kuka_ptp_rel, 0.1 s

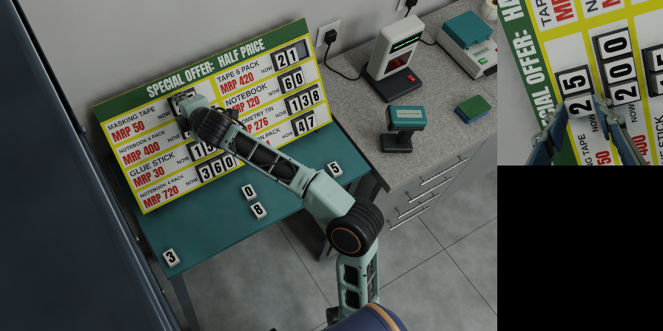R joints 11 24 48 75 -45 45 127, 701 222 246, 75 13 -65, -63 -12 -76, 41. Torso joints 178. Base. Camera -84 331 1334, 45 -17 -87, -33 -94 2

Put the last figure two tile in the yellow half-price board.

PTP_REL {A1 -0.28, A2 0.32, A3 -0.21, A4 -0.22, A5 -0.23, A6 -0.05, A7 0.08}
GRIP(31.9)
